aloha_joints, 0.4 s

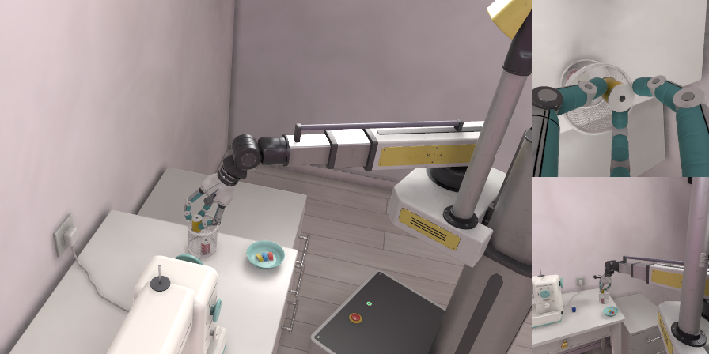R joints -51 84 93 0 -61 60, 514 574 872, 31 38 -87, 95 -20 25, 30, tips 0 -24 146, 20 11 146, -19 10 147. Torso joints 606. Camera -318 1401 1893, 48 -65 -59, -76 -64 8
[-0.890, 0.084, 0.093, 0.003, -1.057, 1.040, 0.21, 0.000, -0.024, 0.146, 0.020, 0.011, 0.146, -0.019, 0.010, 0.147, 0.606]

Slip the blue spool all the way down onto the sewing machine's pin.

[-0.890, 0.084, 0.093, 0.003, -1.057, 1.040, 0.31, 0.000, -0.030, 0.146, 0.026, 0.015, 0.146, -0.026, 0.014, 0.147, 0.606]
